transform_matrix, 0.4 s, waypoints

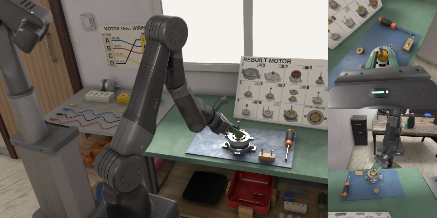R 554 -213 90, 51 -58 -63, -75 -66 0, 32. Base. Camera -550 -576 813, 75 48 -45, 48 -87 -13
matrix: 0.416 -0.751 0.513 0.554 -0.477 -0.661 -0.580 -0.213 0.774 -0.003 -0.633 0.090; gripper: 0.032
base: 0.000 0.000 0.000

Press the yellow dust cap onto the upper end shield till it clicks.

matrix: 0.422 -0.750 0.510 0.553 -0.481 -0.662 -0.575 -0.213 0.769 -0.003 -0.640 0.077; gripper: 0.022
